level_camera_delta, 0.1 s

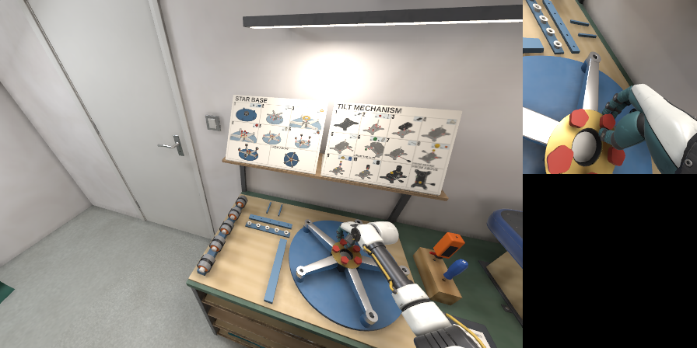R 358 708 481, 0 100 0, -24 0 97, 21, tips 15 28 125, 24 64 126, 6 64 126, -10 41 66, -21 39 59. Base. Head -13 35. Camera 817, 0 58 81, 100 0 0

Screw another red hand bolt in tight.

R501501500500505500483t505541480i497478491m499480490r500500497l501500497 B500500500
